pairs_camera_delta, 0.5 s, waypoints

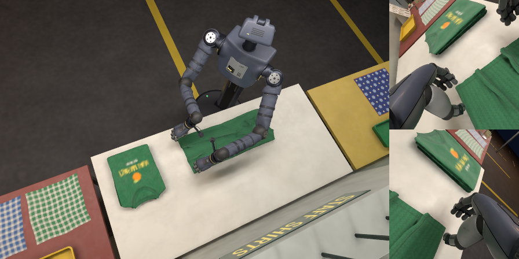R -92 52 1585, -9 34 94, -88 41 -24, 44, tips 15 17 124, 21 76 125, 4 76 126, -13 76 122, -28 79 109. L 42 217 1523, -5 32 95, 94 -30 15, 44, tips 15 -17 125, 21 -76 125, 4 -76 125, -12 -77 122, -27 -78 110. Base. Camera 1584, 11 -35 -93

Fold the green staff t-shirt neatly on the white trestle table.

R: position x=+0 y=+16 z=+22 rotation rx=-0.1 ry=+0.4 rz=+2.4 grip=-1 thumb thumb_x=+0 thumb_y=-1 thumb_z=+0 index index_x=+0 index_y=+1 index_z=+0 middle middle_x=+0 middle_y=+0 middle_z=+0 ring ring_x=+0 ring_y=+0 ring_z=+0 little little_x=+0 little_y=+0 little_z=+0 | L: position x=-47 y=+32 z=+23 rotation rx=-1.9 ry=-0.4 rz=+6.6 grip=-1 thumb thumb_x=+0 thumb_y=+1 thumb_z=+0 index index_x=+0 index_y=+0 index_z=+0 middle middle_x=+0 middle_y=+0 middle_z=+0 ring ring_x=+0 ring_y=+0 ring_z=+0 little little_x=+0 little_y=+0 little_z=+0 | base forward=+0 left=+0 turn_left=+0.0
